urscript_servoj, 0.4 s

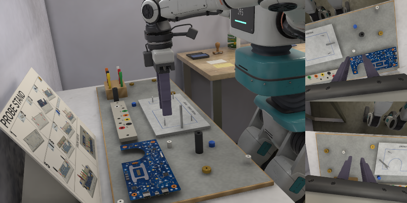R joints 102 64 -95 114 98 -93 50, 406 -291 125, 0 1 -100, 0 100 1, 30. L joints 121 47 -118 103 -71 82 -131, 454 245 144, 0 0 -100, 0 100 0, 44. Torso joints 311. Base. Camera 550 1031 461, -7 -93 -35, -99 11 -9
servoj([1.7784, 1.1168, -1.6563, 1.9969, 1.7026, -1.6202, 0.8795]) # right
rq_move(195) # right
servoj([2.1095, 0.8258, -2.0636, 1.7985, -1.2379, 1.4262, -2.2811]) # left
rq_move(168) # left
set_torso([0.311])
set_base([0.000, 0.000, 0.0000])

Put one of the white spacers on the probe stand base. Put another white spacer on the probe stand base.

servoj([1.6619, 1.2486, -1.7137, 1.9525, 1.5793, -1.5058, 0.7023]) # right
servoj([1.9695, 0.8006, -2.1275, 1.8424, -1.3662, 1.2555, -2.2078]) # left
rq_move(195) # left
set_torso([0.310])
set_base([0.000, 0.000, -0.0004])
